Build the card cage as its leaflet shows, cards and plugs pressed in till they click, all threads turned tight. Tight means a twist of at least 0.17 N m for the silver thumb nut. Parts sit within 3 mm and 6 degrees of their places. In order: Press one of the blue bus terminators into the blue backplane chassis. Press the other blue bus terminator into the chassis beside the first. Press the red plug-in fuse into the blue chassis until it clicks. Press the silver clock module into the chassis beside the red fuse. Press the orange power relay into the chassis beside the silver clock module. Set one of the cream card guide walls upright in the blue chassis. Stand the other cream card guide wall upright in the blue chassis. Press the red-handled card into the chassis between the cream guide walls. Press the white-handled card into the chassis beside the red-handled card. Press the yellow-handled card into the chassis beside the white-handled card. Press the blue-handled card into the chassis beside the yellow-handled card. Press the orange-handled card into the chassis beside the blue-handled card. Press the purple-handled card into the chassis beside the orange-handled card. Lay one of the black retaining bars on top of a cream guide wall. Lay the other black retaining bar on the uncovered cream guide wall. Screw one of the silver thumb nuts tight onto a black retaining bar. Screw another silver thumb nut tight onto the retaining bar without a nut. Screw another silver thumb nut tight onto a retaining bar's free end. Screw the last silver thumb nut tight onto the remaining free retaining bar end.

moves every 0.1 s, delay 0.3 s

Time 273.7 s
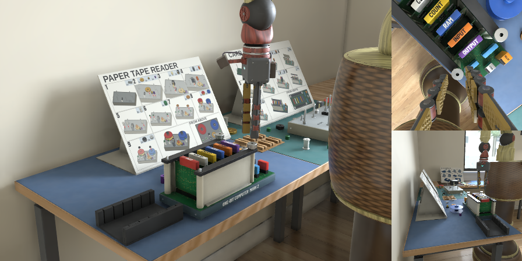C519 R535592530499600498478502598030e550419528

R503506533500464501500
R504508532501462501500
R504509530501461501500
R503510528501461501500
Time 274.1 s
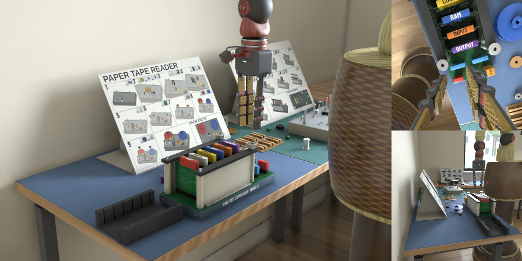C519 R535591542500600497437502578033e552419538

R503509528501461501500
R503507528501461502500
R503507528501461501500
R503506528501461501500
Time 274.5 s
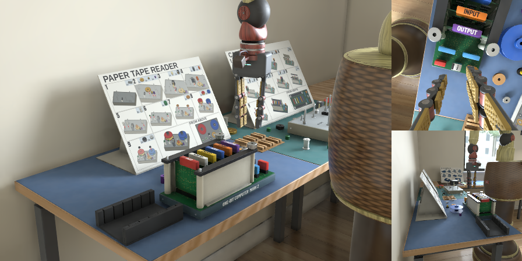C519 R535596554500600498405501532033e553423547

R503506528501461501500
R503504528501461501500
R503502528502461500500
R502501529502461500500
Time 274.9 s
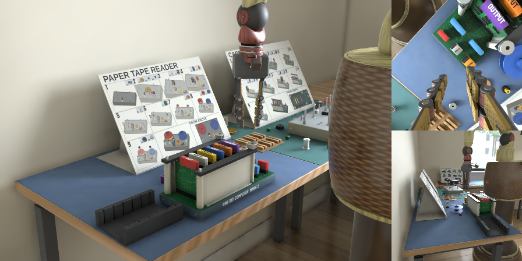C519 R536598564500600498401499484033e555426553

R501501530501461500500
R502502531501461500500
R503502531501461500500
R503503532501461500500
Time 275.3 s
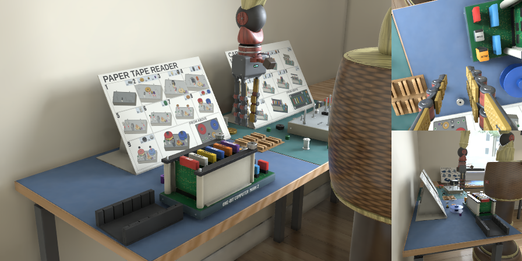C519 R536600576500600499426499433033e558429560

R502505533501462500500
R502511533501463500500
R502515527501470500500
R502519515501484501500
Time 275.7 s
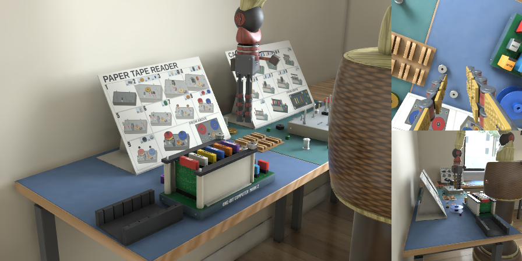C519 R537602591500600499479499402033e561433570

R501516504
R501508498501500500500
Re500505499
hold
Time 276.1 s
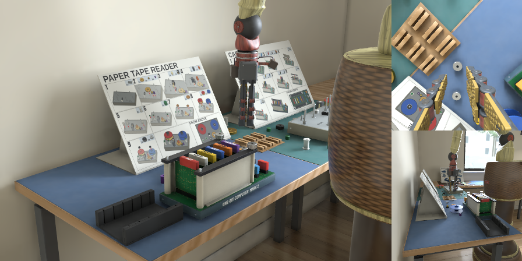C519 R537610599500600499507499400033e560440576

hold
R501499500
R501496500500498500500
R501488500500495500500
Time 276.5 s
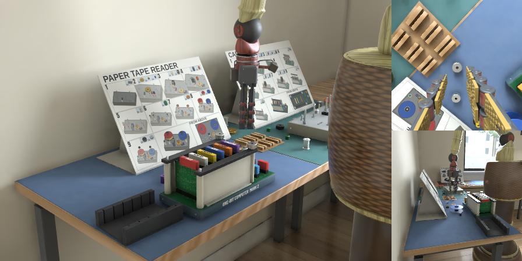C519 R537610599500600500507500400033e560441575

R501484500500491500500
R500490500500488500500
R500501499500489500500
R500510500500493500500
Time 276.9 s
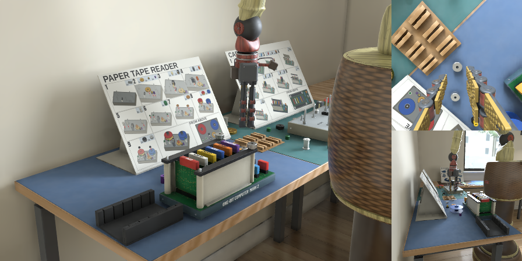C519 R537607599500600500514500401033e561438574

R501512500
hold
hold
hold
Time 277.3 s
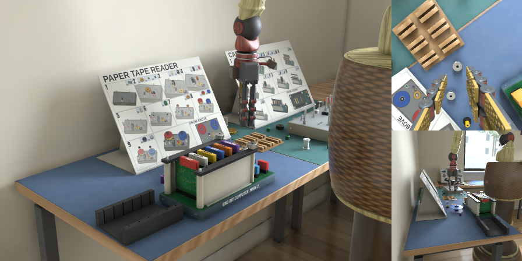C519 R537610599500600500524500403033e560441575

hold
hold
R500499500
R499499500
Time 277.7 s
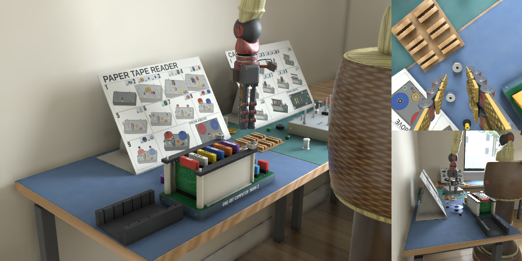C519 R537610599500600500524500403033e560441575

hold
hold
hold
R501507499
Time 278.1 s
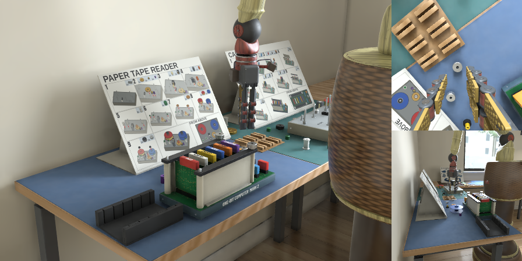C519 R537610599500600500524500403033e560441575

R501518499
R501527499
R500529500
R501526499
R501521499
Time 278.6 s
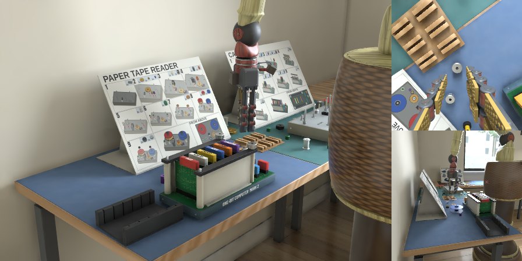C519 R537616599500600500524500403033e558447578

R501515499
R501512499
R501507500
hold
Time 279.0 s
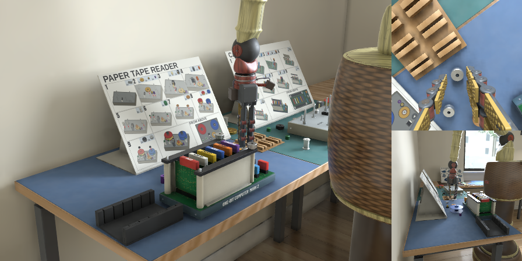C519 R537627599501600500524500403033e555456580

hold
hold
R501498499
hold
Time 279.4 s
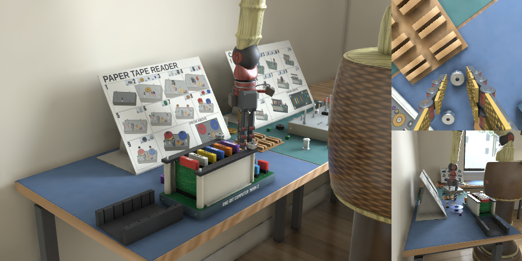C519 R537629599500600500524500403033e554458581

R501498499
R501498499
hold
hold
R501498500500500500466
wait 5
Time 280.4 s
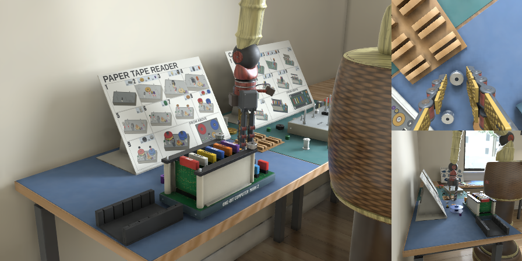C519 R537629598500600500524500403033e554458581

hold
hold
hold
hold
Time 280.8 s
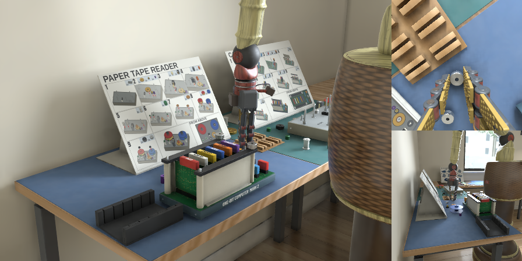C519 R537629598500600500524500403023e554458581

R500493499
R500483498
R496472493500494501500
R490465484500484500500
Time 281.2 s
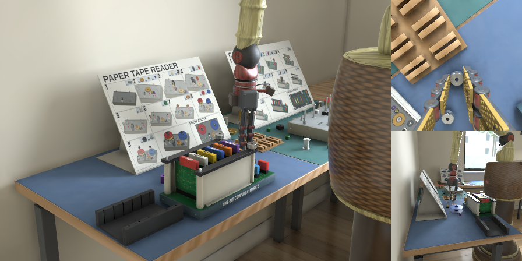C519 R537628598500600500524500403022e554457581

R483461475500474500500
R477461469500467500500
R475463466499463500500
R474465464499462499500
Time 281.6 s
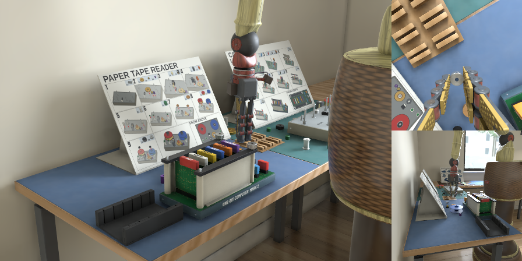C519 R533615593500600501544501410022e555445573

R474468463499461499500
R475472462500460500500
R475477461499460501500
R475481459499461500500
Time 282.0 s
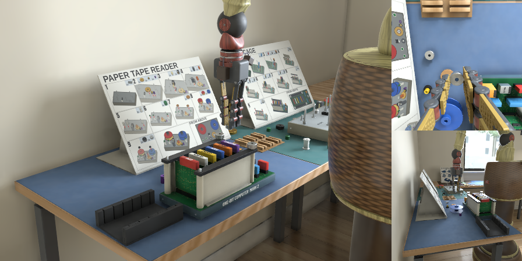C519 R523603580500600501580500439022e553436561

R475486458499461500500
R474489458500460500500
R474493457499460501500
R475495456499461500500
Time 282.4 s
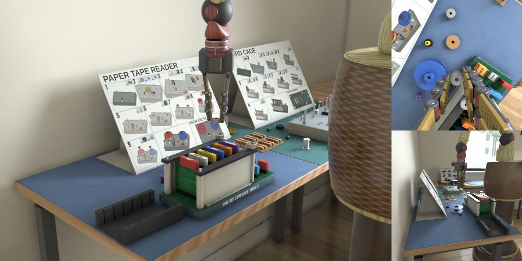C519 R511593561500600501600500499022e549428544

R475496455499461500500
R474496453499461501500
R474496452499462501500
R473495451499463501500
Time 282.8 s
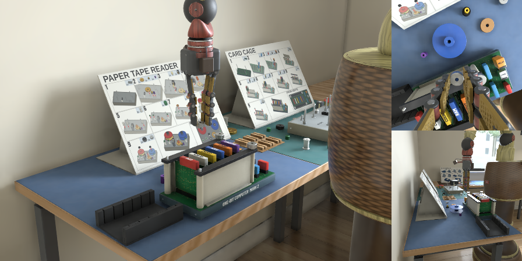C519 R499592543501600501584499554022e545428531

R474497453499465500500
R476501457499469500500
R482507467499478501500
R491514482499490501500
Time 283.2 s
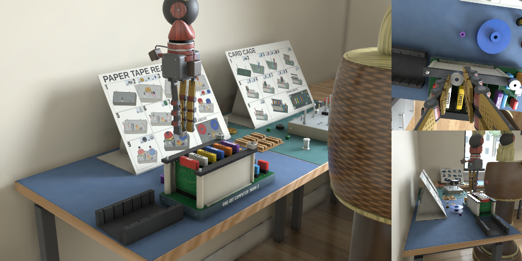C519 R488590523500600501545499590022e540430518

R498514494
hold
hold
hold
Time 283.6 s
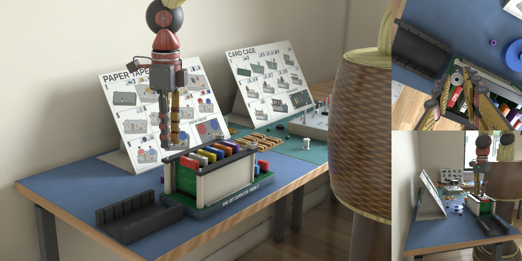C519 R483596513500600500526500597022e536435513

hold
R501499500
hold
R501499501
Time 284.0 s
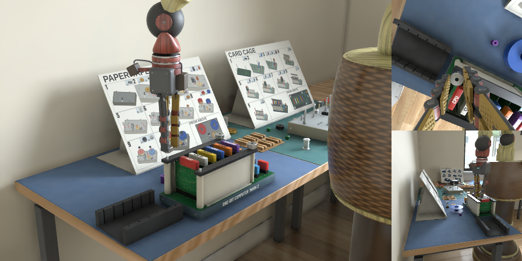C519 R483596513500600500526500597022e536435513

hold
R502499501
hold
hold
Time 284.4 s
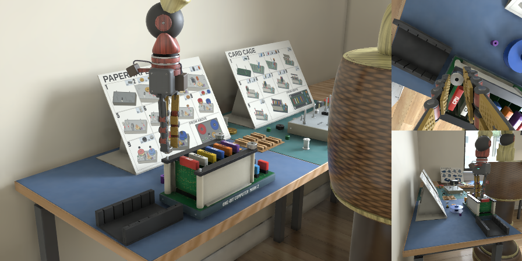C519 R482596513500600500526500596022e536435513

R501502501
R500505501
R501507500
R501505500501504500500
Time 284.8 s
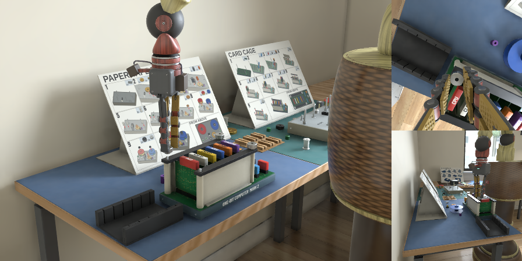C519 R482597514500600500526500596022e535436513

R501502500500523500500
R502501500500544500500
R501501500500556500500
R502501500500558500500
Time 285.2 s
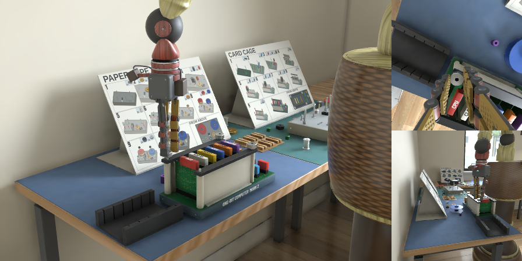C519 R482599514500600500538500592022e534438513

R502501500500559500500
R502501500500559500500
R502501500499558500500
R502501500499558501500
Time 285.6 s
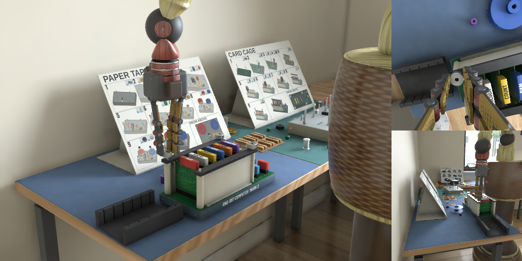C519 R482599514500600500593500536022e534438513

R502501500500559501500
R502501500500559500500
R502501500499558500500
R502501500499558501500
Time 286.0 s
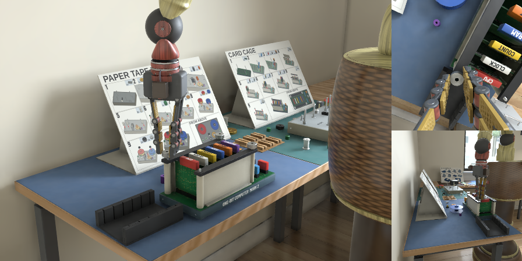C519 R482599514500600500589500455022e534438513

R502501500500558500500
R502501500500559500500
R502501500499559500500
R502501500499558501500
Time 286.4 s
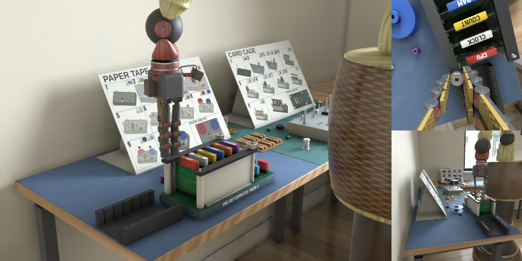C519 R482599514500600501528500404022e534438513

R502501500500558501500
R502501500500559501500
R502501500499559501500
R502501500499558501500
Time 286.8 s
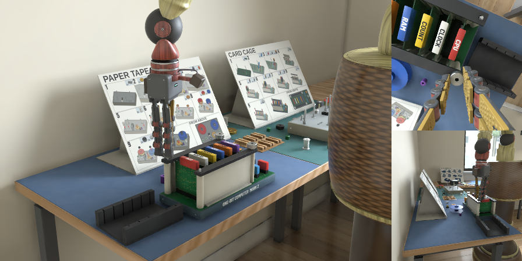C519 R482599514500600501448501415022e534438513

R502501500499558500500
R502501500499558500500
R502501500500559501500
R502501500500559501500
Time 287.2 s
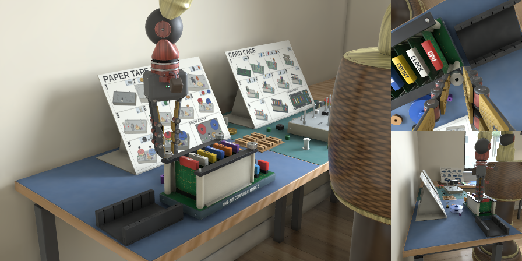C519 R482599514500600500402501481022e534438513

R502501500500559501500
R502501500500558501500
R502501500500558501500
R502501500500555501500
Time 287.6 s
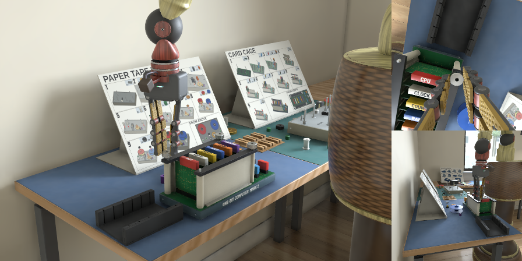C519 R482599514500600500414500552022e535439513

R502501500500536500500
hold
hold
hold
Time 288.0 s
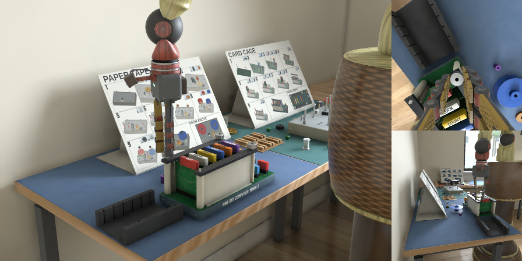C519 R482599514500600500478500598022e535439513

R502501500500501500510
R502501500500501500508
hold
hold
Re494500499
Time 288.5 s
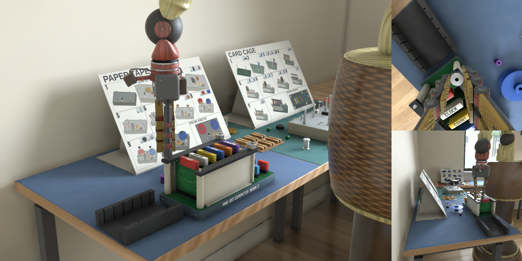C519 R482599514500600500481500598022e535439513

hold
R502497500500487501500
R501497500500465501500
R501498500500449500500
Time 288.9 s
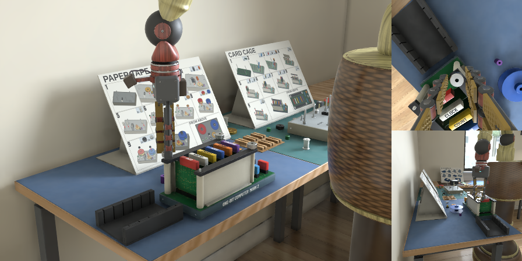C519 R482600514501600500481500598030e534439513

R501498500500443500500
R501498501500442500500
R501498501500442500500
R502498500501442500500
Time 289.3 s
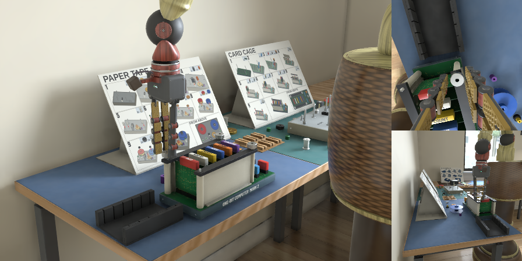C519 R482600514500600500427500568030e534439513

R502498500501442500500
R501498500500442500500
R501498501500442500500
R501498501500442500500
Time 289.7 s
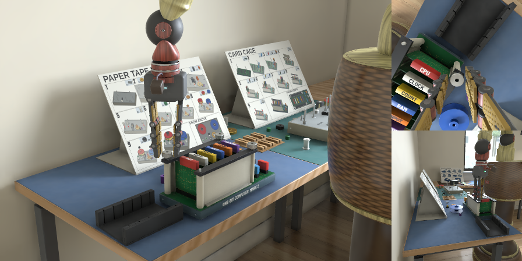C519 R482600514500600500400500502030e534439513

R501498500500442500500
R501498500500442500500
R502498500501442500500
R501498500501442500500
